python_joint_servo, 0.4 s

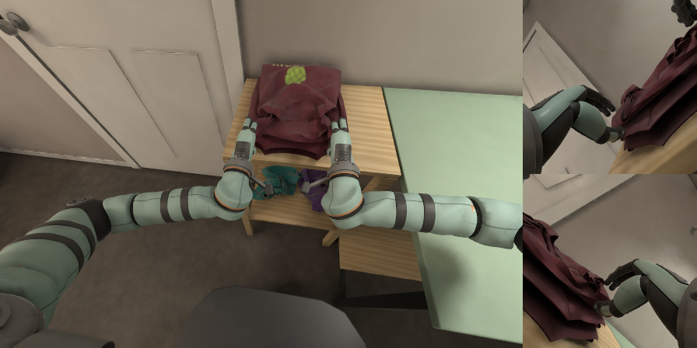R joints 64 46 -81 115 -6 -104 135, 569 -99 71, 84 1 -53, 53 1 84, 32, tips 13 17 105, 18 62 105, 3 62 106. L joints 45 41 -61 116 -20 -90 116, 556 106 61, 84 1 -55, -55 0 -84, 30, tips 12 -19 104, 18 -61 105, 4 -61 105. Torso joints 176. Base. Camera 179 13 477, 52 11 -85, 15 -99 -3
right.servo_j([1.118, 0.807, -1.414, 2.012, -0.098, -1.817, 2.363])
right.gripper.move(0.032)
right.move_thumb(0.013, 0.017, 0.105)
right.move_index(0.018, 0.062, 0.105)
right.move_middle(0.003, 0.062, 0.106)
left.servo_j([0.780, 0.713, -1.072, 2.029, -0.356, -1.573, 2.021])
left.gripper.move(0.030)
left.move_thumb(0.012, -0.019, 0.104)
left.move_index(0.018, -0.061, 0.105)
left.move_middle(0.004, -0.061, 0.105)
torso.move(0.176)
base.move(0.000, 0.000, 0.000)

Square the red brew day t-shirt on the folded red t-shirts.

right.servo_j([1.131, 0.805, -1.418, 1.997, -0.091, -1.806, 2.366])
right.move_index(0.018, 0.061, 0.105)
left.servo_j([0.794, 0.710, -1.072, 2.003, -0.356, -1.556, 2.026])
left.gripper.move(0.032)
left.move_thumb(0.013, -0.016, 0.105)
left.move_index(0.017, -0.061, 0.105)
